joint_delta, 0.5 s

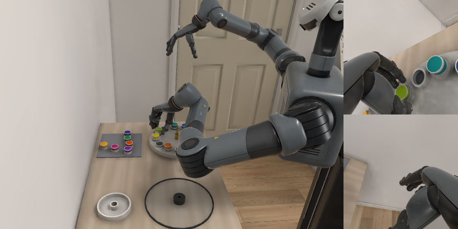R joints 60 88 -29 123 82 -85 51, 546 -265 318, 0 0 -100, 100 0 0, 96, tips 17 -13 122, 29 106 123, 6 107 125, -18 107 121. L joints 61 28 -71 103 24 -80 51, 574 -68 47, 19 24 -95, -86 52 -4, 35, tips 16 -21 123, 26 -73 125, 6 -73 124, -13 -40 66. Torso joints 564. Base. Camera 233 921 666, 25 -85 -47, -95 -30 4

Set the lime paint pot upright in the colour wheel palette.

L500500500500500500500471t501485498i500510499m500509499r500500497 B500500500
